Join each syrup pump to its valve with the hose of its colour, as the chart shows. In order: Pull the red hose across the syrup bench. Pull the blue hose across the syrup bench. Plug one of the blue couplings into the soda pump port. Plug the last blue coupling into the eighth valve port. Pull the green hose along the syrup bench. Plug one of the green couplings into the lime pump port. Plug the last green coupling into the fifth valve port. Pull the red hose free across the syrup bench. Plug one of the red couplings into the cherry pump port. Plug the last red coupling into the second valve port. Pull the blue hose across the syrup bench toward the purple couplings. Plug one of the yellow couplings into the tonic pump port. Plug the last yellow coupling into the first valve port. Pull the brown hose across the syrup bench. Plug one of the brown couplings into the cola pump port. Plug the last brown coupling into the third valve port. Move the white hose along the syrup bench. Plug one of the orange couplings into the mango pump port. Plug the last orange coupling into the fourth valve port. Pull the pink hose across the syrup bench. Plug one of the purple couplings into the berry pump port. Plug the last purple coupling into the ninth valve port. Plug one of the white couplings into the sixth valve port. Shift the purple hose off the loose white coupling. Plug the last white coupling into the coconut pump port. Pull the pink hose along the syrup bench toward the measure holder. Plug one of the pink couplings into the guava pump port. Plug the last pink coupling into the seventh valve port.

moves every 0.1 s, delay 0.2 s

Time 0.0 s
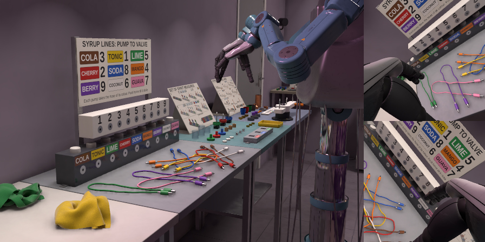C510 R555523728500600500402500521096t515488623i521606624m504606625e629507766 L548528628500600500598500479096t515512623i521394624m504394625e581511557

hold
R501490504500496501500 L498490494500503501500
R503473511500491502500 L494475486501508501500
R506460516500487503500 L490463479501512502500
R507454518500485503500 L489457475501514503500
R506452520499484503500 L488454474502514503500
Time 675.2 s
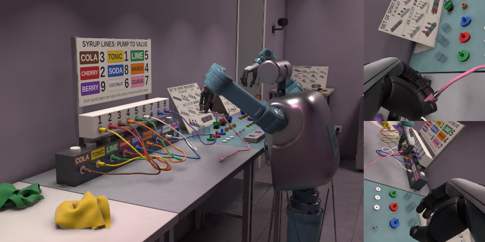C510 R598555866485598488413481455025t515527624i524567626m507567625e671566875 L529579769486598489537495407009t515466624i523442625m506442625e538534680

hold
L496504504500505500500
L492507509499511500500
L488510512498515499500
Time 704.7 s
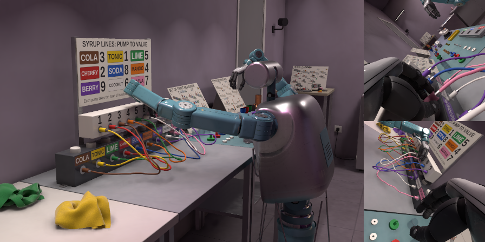C510 R578555827485598488413481455025t515527624i524567626m507567625e650566836 L469578738511590541459542419016t521469624i525437626m508438625e502567658

Lt496500501i499499500m499499500
hold
Lt497501501
Lt498498500i499505500m499503500
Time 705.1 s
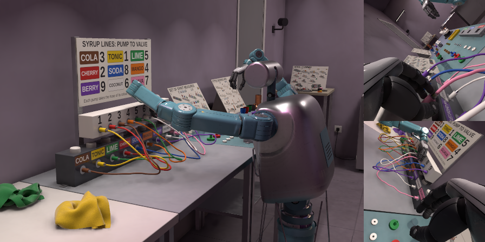C510 R578555827485598488413481455025t515527624i524567626m507567625e650566836 L470578738509590543459543419018t518469624i524436626m507436625e502568655

Lt499494500i499507500m500505500
Lt499494500i500507500m500505500
Lt500499500i500502499m500506500
Lt500493497i499505498m500503498
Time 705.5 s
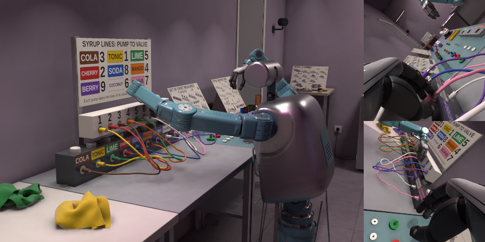C510 R578555827485598488413481455025t515527624i524567626m507567625e650566836 L470578738510590543459543420013t516468625i524440626m507439626e502568655

L500501500t502482493i498510496m499507496
Lt503472489i497514495m499511494
Lt503471488i497515494m499513494
hold
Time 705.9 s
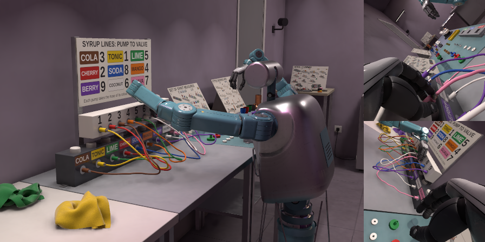C510 R578555827485598488413481455025t515527624i524567626m507567625e650566836 L470578738510590543459543420010t515466624i524441626m506440625e502568655

hold
L499500501499500499500i497515494
L498499501499501498500m499513493
L496500501499501498500
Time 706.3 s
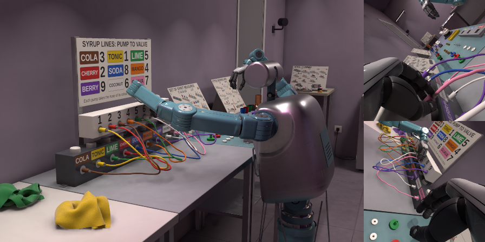C510 R578555827485598488413481455025t515527624i524567626m507567625e650566836 L470578738510590542459542419009t515465624i524442626m507440625e502567656

L495500502
L494501502
L492501502
hold
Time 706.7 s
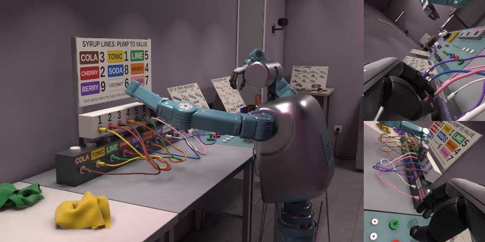C510 R578555827485598488413481455025t515527624i524567626m507567625e650566836 L470578738513590541458542420009t517465624i525441626m507441625e502567659

hold
hold
L493502501500499500500
L492502501
L490502501500499500500
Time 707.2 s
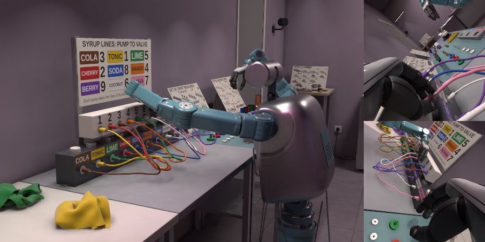C510 R578555827485598488413481455025t515527624i524567626m507567625e650566836 L469578738513590541458542420009t518465624i525440626m507441625e502567661

L489502501
hold
hold
hold
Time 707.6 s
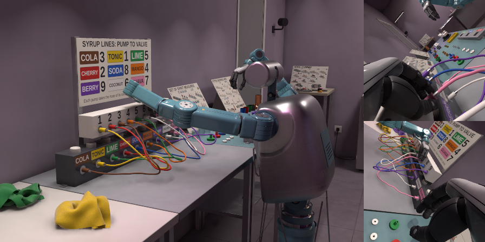C510 R578555827485598488413481455025t515527624i524567626m507567625e650566836 L468578738514590541458543420009t520465624i525440626m507440625e503566663

hold
L494502500499499499500
L493502500499499498500
L493502500499499499500
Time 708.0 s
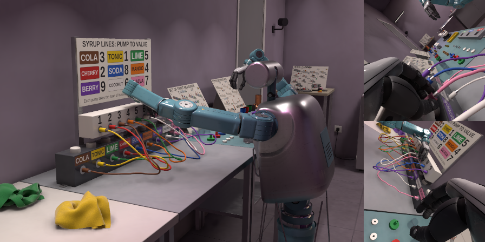C510 R578555827485598488413481455025t515527624i524567626m507567625e650566836 L467578738514590541458543420009t519464624i525440626m507440625e503566665

L492502499
hold
hold
L495502499t499480492i497513496m498510496
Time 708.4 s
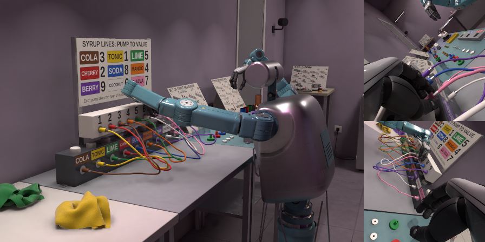C510 R578555827485598488413481455025t515527624i524567626m507567625e650566836 L467578738516590540458542420009t519464624i525440626m507440625e503565667

L497502499t500493498i499505499m499504499
L500501499t500501500i500499500m501500500
L502499499t500501500m501499500
L506490497t500502499i500499499m500499499
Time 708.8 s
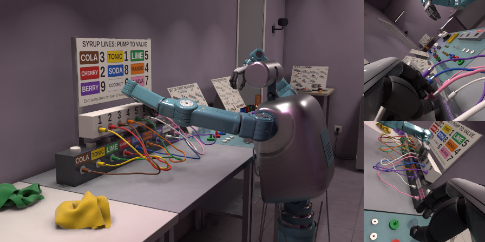C510 R578555827485598488413481455025t515527624i524567626m507567625e650566836 L467578738515590540459542419011t519465624i525439627m507439626e503565664

L511479495t500502499i500498499m500498499
L518469490499496500500t500506500i500494500m500495500
L525467486497492500500t498506501i499495500e502486460
L533468480495489500500t497505501m499498501e507483450
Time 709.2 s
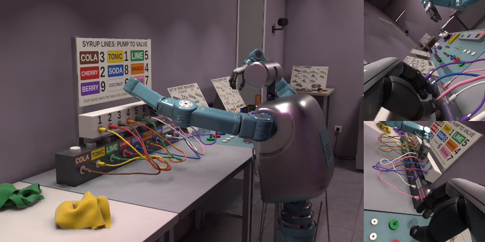C510 R578555827485598488413481455025t515527624i524567626m507567625e650566836 L471572737514591540460542419015t519467624i525437626m508437625e503563657

L539471476494487500500m499500500
L543479472494485500500t498501500i500501500m499500500
L545486471494485499500
L546490470494486498500t499500500e520491455
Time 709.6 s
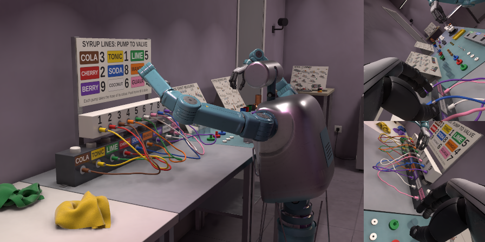C510 R578555827485598488413481455025t515527624i524567626m507567625e650566836 L485559728507594534475535410025t516473625i524433626m507434625e507557636

L546491470494486498500e521491461
L546492469494486498500e522492465
L545492470494486498500e521492471
L541492473494487497500
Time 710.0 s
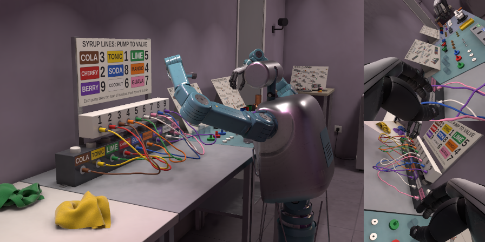C510 R578555827485598488413481455025t515527624i524567626m507567625e650566836 L504555715501596527496527404024t515473625i524434626m507433625e516553618

L535493477495488497500
L520497486497493498500
L507499495
hold
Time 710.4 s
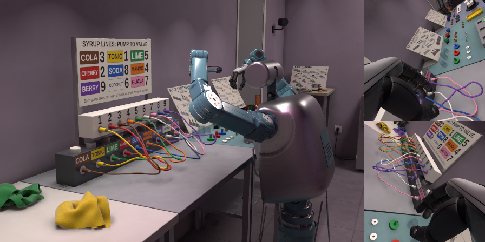C510 R578555827485598488413481455025t515527624i524567626m507567625e650566836 L520552704499598520515520403024t515473625i524434626m507433625e522551611

hold
hold
hold
hold
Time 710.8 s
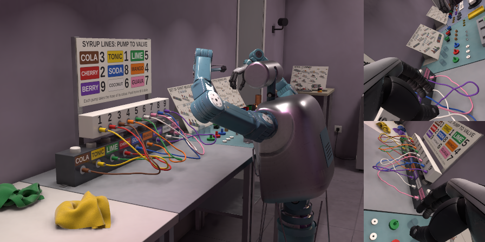C510 R578555827485598488413481455025t515527624i524567626m507567625e650566836 L521552703500598520515520403024t515473625i524434626m507433625e522551611

hold
hold
hold
hold
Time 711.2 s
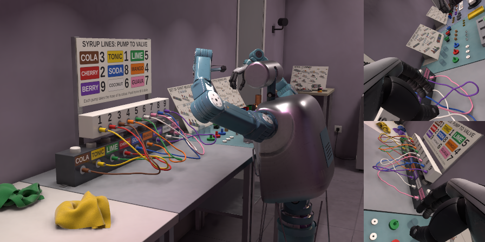C510 R578555827485598488413481455025t515527624i524567626m507567625e650566836 L521552703500598520515520403024t515473625i524434626m507433625e522551611

hold
hold
hold
hold
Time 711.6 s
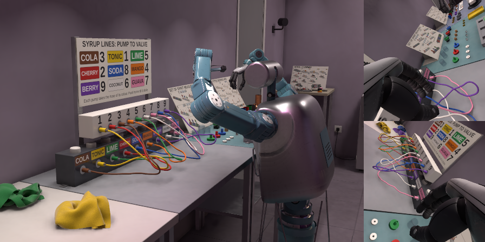C510 R578555827485598488413481455025t515527624i524567626m507567625e650566836 L521552703500598520515520403024t515473625i524434626m507433625e522551611

done
